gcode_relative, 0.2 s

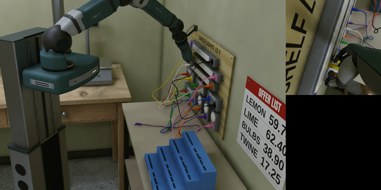R 429 658 324, 4 86 -50, 33 -49 -81, 17, tips 15 24 106, 17 67 108, 7 44 68. Base. Camera 880 -1002 854, -37 83 -41, 91 41 2

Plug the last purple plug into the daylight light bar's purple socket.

G91 G1 X0.1 Y-1.0 Z-0.6 A0.0 B0.0 C0.0 S13.1
M100 (thumb) 0.7 1.4 0.0
M100 (middle) -1.0 0.0 3.8
